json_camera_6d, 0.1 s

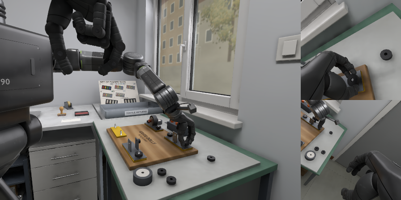R -100 -53 248, -2 99 15, 92 -5 39, 37, tips 15 21 124, 24 72 125, 6 73 125, -10 40 66, -22 39 59. L 147 175 665, 0 99 15, -76 10 -64, 21, tips 15 -29 124, 24 -65 125, 6 -65 125, -10 -43 56, -22 -42 51. Base. Camera 335, 2 -99 -15
{"right": {"position": [-0.100, -0.053, 0.248], "rotation": [-0.397, -0.148, 0.906, 0.918, -0.046, 0.394], "gripper": 0.037, "thumb": [0.015, 0.021, 0.124], "index": [0.024, 0.072, 0.125], "middle": [0.006, 0.073, 0.125], "ring": [-0.010, 0.040, 0.066], "little": [-0.022, 0.039, 0.059]}, "left": {"position": [0.147, 0.175, 0.665], "rotation": [0.645, 0.116, -0.755, -0.764, 0.102, -0.637], "gripper": 0.021, "thumb": [0.015, -0.029, 0.124], "index": [0.024, -0.065, 0.125], "middle": [0.006, -0.065, 0.125], "ring": [-0.010, -0.043, 0.056], "little": [-0.022, -0.042, 0.051]}, "base": [0.000, 0.000, 0.000]}

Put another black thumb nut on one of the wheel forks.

{"right": {"position": [-0.100, -0.053, 0.248], "rotation": [-0.397, -0.147, 0.906, 0.918, -0.045, 0.394], "gripper": 0.037, "thumb": [0.014, 0.021, 0.124], "index": [0.024, 0.072, 0.126], "middle": [0.006, 0.072, 0.125], "ring": [-0.010, 0.040, 0.066], "little": [-0.021, 0.039, 0.059]}, "left": {"position": [0.147, 0.178, 0.665], "rotation": [0.441, 0.134, -0.888, -0.898, 0.069, -0.435], "gripper": 0.006, "thumb": [0.016, -0.046, 0.119], "index": [0.023, -0.057, 0.123], "middle": [0.006, -0.056, 0.122], "ring": [-0.010, -0.043, 0.056], "little": [-0.022, -0.042, 0.051]}, "base": [0.000, 0.000, 0.000]}
